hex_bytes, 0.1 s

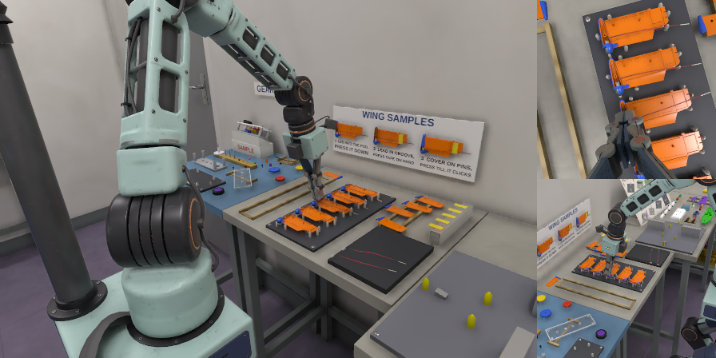R 103 385 820, 19 97 11, 66 -4 -75, 0. Base. Camera 423, -3 38 92, 100 7 0

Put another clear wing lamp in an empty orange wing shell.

800800800800800800E42800800800
